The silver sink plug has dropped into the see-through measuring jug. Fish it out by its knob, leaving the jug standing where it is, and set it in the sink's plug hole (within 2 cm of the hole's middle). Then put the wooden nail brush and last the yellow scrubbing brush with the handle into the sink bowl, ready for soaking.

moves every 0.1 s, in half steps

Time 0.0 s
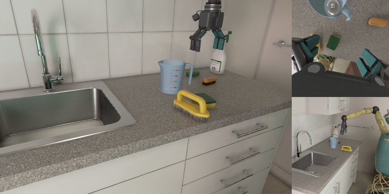C524 R561533458500600501590500544112e662445400

R500500500500500500460
R484504510500498500460
R457510526500494500460
R434518542500490500460
R421522551502488501465e425534542
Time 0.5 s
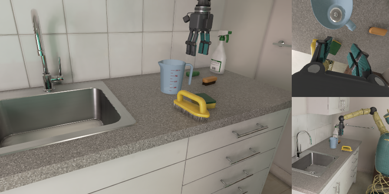C524 R551536465500600501587500549051e654448404

R417522554502488501500e422540543
R417522554504488502500e421540540
R422520548504488502500
R434516542505490504500
R455510530505494504500
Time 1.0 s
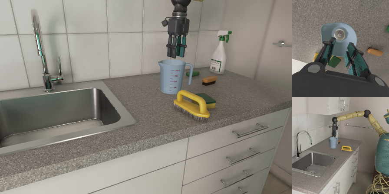C524 R531541478498600502582500558037e633458414

R478504514
hold
hold
hold
hold
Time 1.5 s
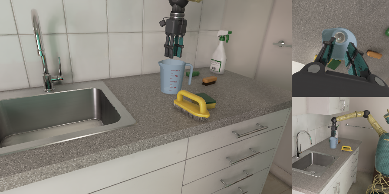C524 R530541479497600503581500558037e631459415

R498532499
R498566499e494522517
R497588501e492528523
R498594504e489528524
R498586499e488526521
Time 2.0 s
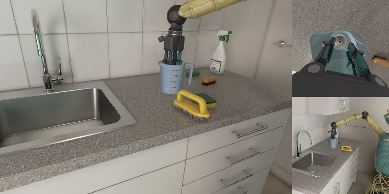C524 R529561480498600503581500558037e629465419

R499576497e490524517
R501564498e491520514
R500550500e492518512
R500546500e492516512
R501542498e493514510
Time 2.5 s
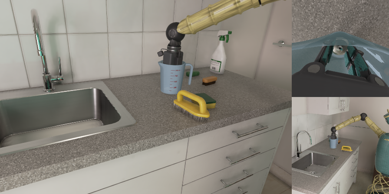C524 R529577480497600503581500558037e626470423

R499526497e497510505
R499512497
hold
hold
R500500500500500500462
hold
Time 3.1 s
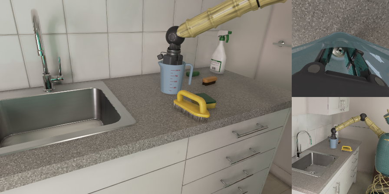C524 R529580479497600503581500558036e626472424

hold
hold
R500496500
R500478500
R498460499
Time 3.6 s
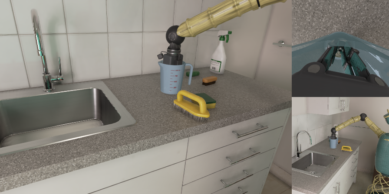C524 R529578480497600503581500558019e626471424

R499446497
R499436497501498498500
R500420500501496498500e514476484
R501404503500496500500e516476485
R497394501498492499500e510476483
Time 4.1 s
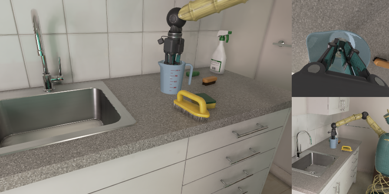C524 R529558480498600504580500560019e629465419

R487398494499486497500e498480481
R462412482500484496500e476484480
R440434467499482497500
R419466455499482497500
R411494449499482497500
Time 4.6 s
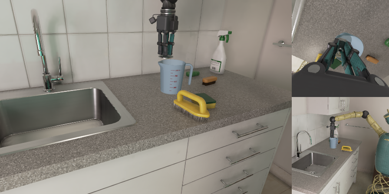C524 R517537473499600503570499571019e621461414

R407518450500484500500e433520493
R408528450499484502500
R412536452498484504500
R412542452500484504500
R412546452500486504500e438532495
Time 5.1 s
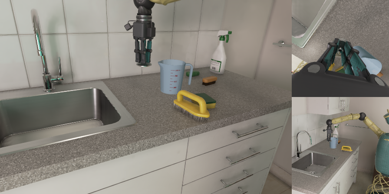C524 R493545460499600502558499581019e602467412

R416548454500486504500e439538498
R417548456500486504500e438538495
R417548456500486504500e435540492
R415548456501484507500e438542491
R413550455500484509500e441544490
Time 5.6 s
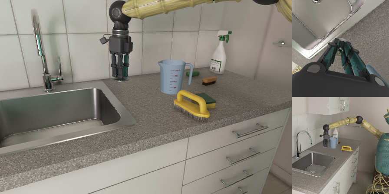C524 R469559447495600501546501589019e584479410

R417550456500486509500e443544489
R418552457502486510500e446546488
R420558458503484512500
R421562461502484514500
R423566462501486516500
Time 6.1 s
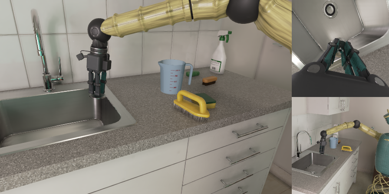C524 R447574436486599500533504594019e569492406

R425570462504486520500
R428572466505486522500
R429572469507486523500e472548498
R428572470510488527500e475546497
R430568471513490528500e475538493
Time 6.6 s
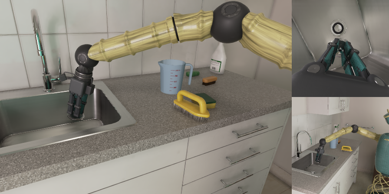C524 R426593427467594502519505598018e559506404

R441556475512494526500e480528491
R456538481509496522500
R476522491507496514500
R492508498504498506500
R499500502501500503500
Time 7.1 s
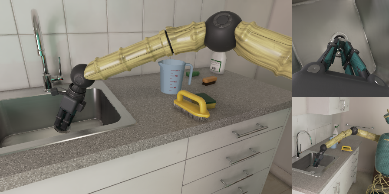C524 R416603422453588507514500599019e555511402

hold
hold
R500500500
hold
Re507512512
Re514526526
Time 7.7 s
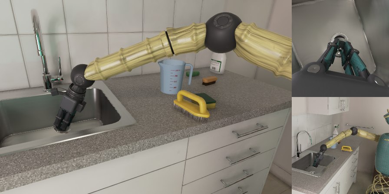C524 R416603422453588507515500599019e555512403

Re518536533
R500500500e518540533
Re515540529
Re514540526
R499500497e512546526
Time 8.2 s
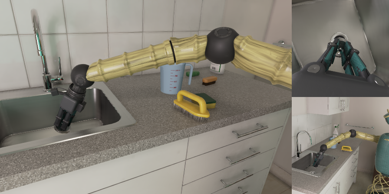C524 R416603422453588507515500599019e559522411

Re513548524
R494516499e506558516
R483542503501500503500e490562502
R473562505e480558486
R467564504500502504500e471556477
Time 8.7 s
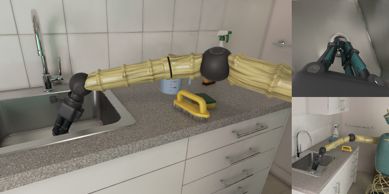C524 R411612423452587507515500599019e558538413

R470552503e473544474
R477534502e475534477
R482520500502500501500
R486516502
R491512500
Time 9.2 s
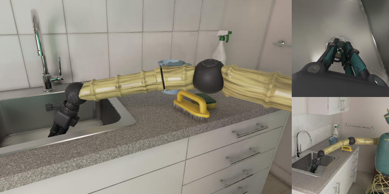C524 R406620424451587508516500599018e552547407

R496508500
hold
hold
R500500500
hold
hold
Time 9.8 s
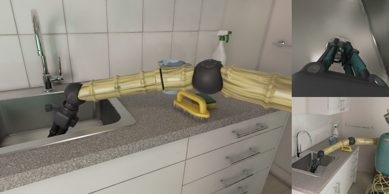C524 R406620424451587508516500599018e552547407

hold
R500500500500500500540
R500500500500500500540
R500500500500500500540
R500500500500500500540
R500500500500500500519
